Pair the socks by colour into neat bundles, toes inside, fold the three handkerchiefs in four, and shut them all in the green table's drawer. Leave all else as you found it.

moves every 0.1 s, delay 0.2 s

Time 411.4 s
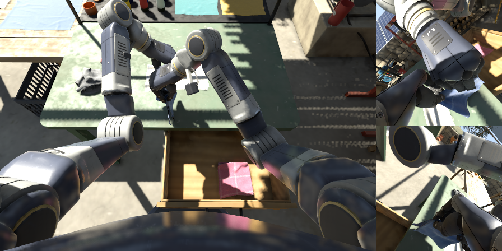C564 R479630338500600500400500500000t514536625i521550626m501550627r488547621l472549610e549616290 L480630362500600500400500500000t515460625i521446627m505446626r487452622l473451609e456610297 E500564

R506500483 L507499484
R507500482 L507500483
R507500481 L507500482
R507500480 L507500481
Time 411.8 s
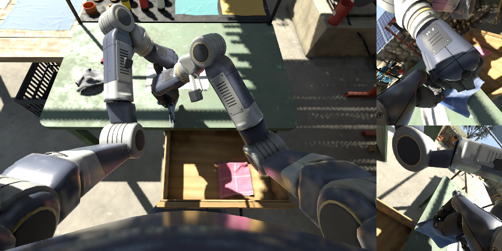C564 R482630331500600501400500500000t514536625i521550626m501550627r488547621l472549610e551620285 L482630355500600500400500500000t515460625i521446627m505446626r487452622l473451609e458615291 E500564

R508500479 L507500479
R508500478 L508500478
R508501477 L508500478e505508485
R508501477 L508500477
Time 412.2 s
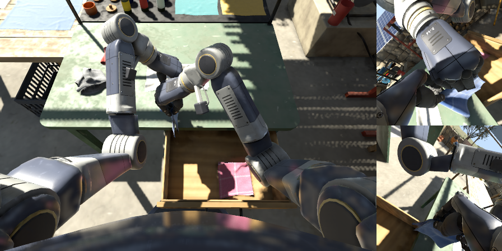C564 R486630323499600501400499500000t514536625i521550626m501550627r488547621l472549610e552624278 L485630346500600500400500500000t515460625i521446627m505446626r487452622l473451609e459619285 E500564

R508501476 L508500476
R508501475 L508501476
R508501475 L508501476
R508501475 L508501475
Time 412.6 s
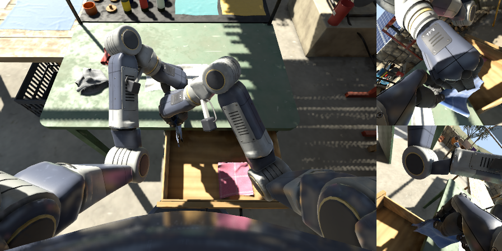C564 R489631313499600501400499500000t514536625i521550626m501550627r488547621l472549610e554627269 L489630336500600500400500500000t515460625i521446627m505446626r487452622l473451609e459623277 E500564

R508502474 L508502475
R508505473 L508505474
R508509472 L508509472
R508512471 L509512472
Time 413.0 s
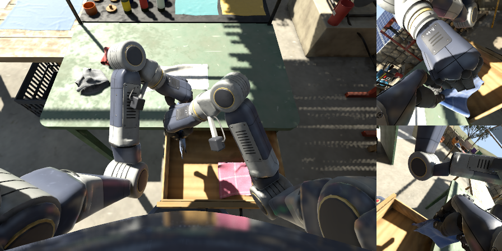C564 R492631304499600501400499500000t514536625i521550626m501550627r488547621l472549610e554629261 L492631327500600500400500500000t515460625i521446627m505446626r487452622l473451609e458625271 E500564

R508515472 L509515472
R507518473 L507518473
R506520475 L506520476
R505521479 L504521480
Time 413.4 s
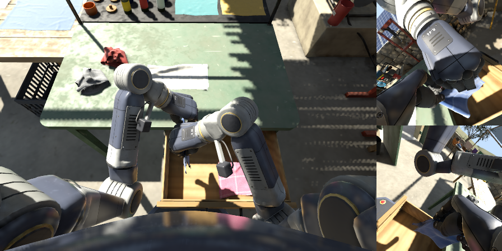C564 R496638290499600501400499500000t514536625i521550626m501550627r488547621l472549610e553630237 L496638314500600500400500500000t515460625i521446627m505446626r487452622l473451609e453630256 E500564

R503521483 L502522483
R499523486 L499523486
R497525488 L497524488
R495526489 L495526490
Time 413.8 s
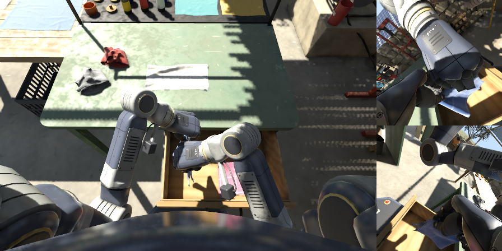C564 R498647282500600501400500500000t514536625i521550626m501550627r488547621l472549610e553626220 L498647306500600500400500500000t515460625i521446627m505446626r487452622l473451609e446631246 E500564

R493528491 L493527491
R491528493 L491528493
R491528495 L491527496
R490527497 L490526498
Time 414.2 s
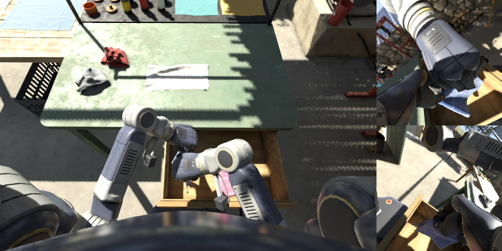C564 R495659278500600500400500500000t514536625i521550626m501550627r488547621l472549610e554622214 L495659301500600500400500500000t515460625i521446627m505446626r487452622l473451609e441630237 E500564

R489525499500500501500 L489525499
R492524500500500502500 L492524500500500502500
R497523499500500503500 L497522500500500504500
R505520499500501505500 L506519500501500505500
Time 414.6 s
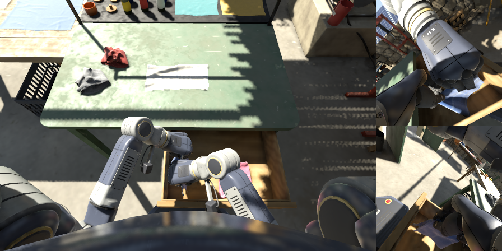C564 R491671277499600500400499500000t514536625i521550626m501550627r488547621l472549610e554622214 L491671301499600500400499500000t515460625i521446627m505446626r487452622l473451609e440629234 E500564

R512517500500501506500 L513516500501500506500
R517513500500500505500 L518512499500500506500
R520511499500500504500 L520510499500500505500
R519509499500500503500 L519509500501500504500
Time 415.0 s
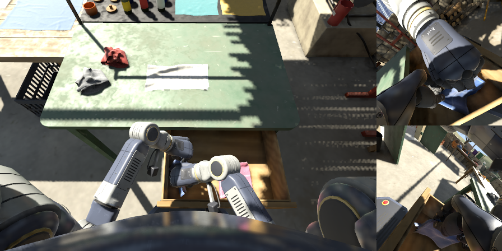C564 R494679277492600500400492500000t514536625i521550626m501550627r488548621l472549610e554621211 L494679301491600500400491500000t515460625i521446627m505446626r487452622l473451609e440630236 E500564

R517508499500500503500 L517508500501500504500
R516507499500500503500 L516506499500500504500
R515506499500500502500 L515505499500500504500
R513505500500500502500 L514505500500500504500
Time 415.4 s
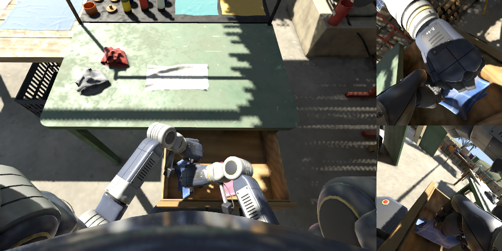C564 R502683277487599500401487500000t514536625i521550626m501550627r488548621l472549610e552620208 L502683301484599500401484500000t515460625i521446627m505446626r487452622l473451609e442630241 E500564

R511505500 L512504500500500503500
R507502499
R502500499 L501500499
hold
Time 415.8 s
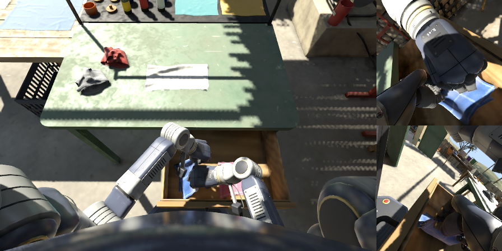C564 R507685277484599500401484500000t514536625i521550626m501550627r488547621l472549610e552619208 L507685301479598500402479501000t515460625i521446627m505446626r487452622l473451609e444630245 E500564

hold
R504501499500500501500 L504501500500500501500
R509503499 L509503500500500503500
R512505499500500501500 L512505500500500503500
